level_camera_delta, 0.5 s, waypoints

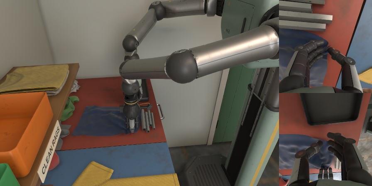R -49 648 952, 0 100 -1, 100 0 4, 12, tips 0 -16 144, 23 13 147, 0 14 147, -23 13 147. L -53 680 745, -1 100 -1, 5 -1 -100, 11, tips 0 15 145, 23 -13 147, 0 -14 146, -23 -13 147. Base. Camera 1511, -1 54 84, 100 3 0

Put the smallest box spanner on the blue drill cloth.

R502492508500500501508t500496501i500505500m500504500r500505500 L505480490501499500510t500506500i500494500m500495500r500494500 B500500500
